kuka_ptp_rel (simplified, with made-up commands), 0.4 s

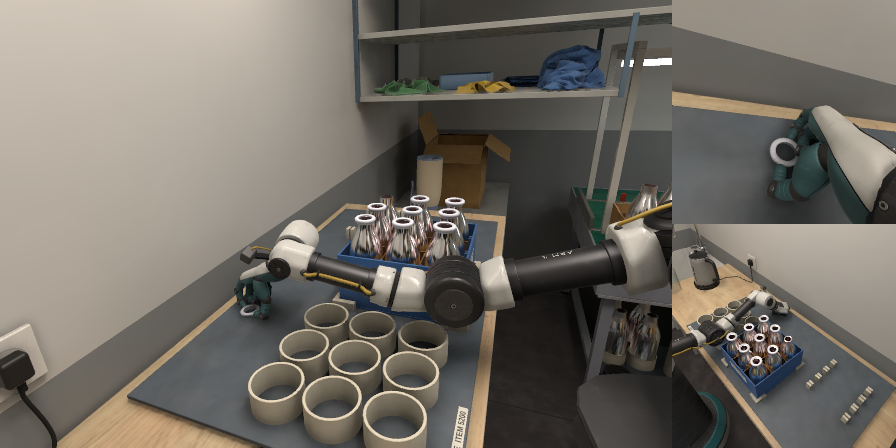R joints 70 4 38 -5 -63 38, 773 -283 910, 17 24 -96, 83 -56 0, 22, tips 17 21 106, 17 73 107, 7 43 69, -10 41 61, -22 40 56. Torso joints 273. Base. Camera 408 422 1409, 20 -91 -36, -98 -20 -5

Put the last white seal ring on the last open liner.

PTP_REL {A1 0.75, A2 0.02, A3 0.37, A4 0.05, A5 -1.09, A6 -0.17}
GRIP(20.0)
SET_middle({middle_x 0.0, middle_y 0.0, middle_z 2.3})
SET_ring({ring_x 0.2, ring_y 0.3, ring_z 1.9})
